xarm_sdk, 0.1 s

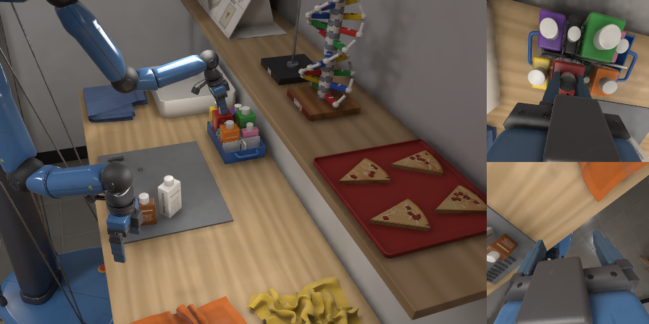R 439 -298 195, 0 0 -100, 0 -100 0, 94. L 515 522 156, 22 13 -97, 51 -86 0, 31. Base. Camera 869 -1129 1133, -12 80 -59, 98 18 4
right.set_servo_cartesian([439.2, -298.0, 194.9, 179.9, 0.1, 0.0])
right.set_gripper_position(850)
left.set_servo_cartesian([515.5, 522.2, 155.6, 179.8, -14.8, 30.9])
left.set_gripper_position(280)
base.move(0.0, 0.0, 0.0)

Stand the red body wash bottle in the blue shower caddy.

right.set_servo_cartesian([438.7, -298.5, 195.0, 180.0, 0.0, 0.0])
left.set_servo_cartesian([515.4, 522.3, 154.0, 179.9, -14.8, 30.9])
left.set_gripper_position(416)
base.move(0.0, 0.1, 0.0)
